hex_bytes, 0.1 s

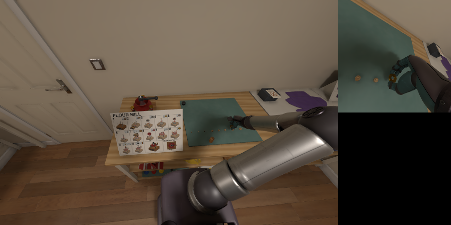R 467 703 466, 0 100 1, 29 -1 96, 21, tips 15 28 125, 23 63 126, 6 64 126, -10 41 57, -21 41 52. Base. Camera 759, 0 76 65, 100 0 0

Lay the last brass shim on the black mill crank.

9177F07807FF8007DAEF3800800800800800800800800800800800800800800800800800800
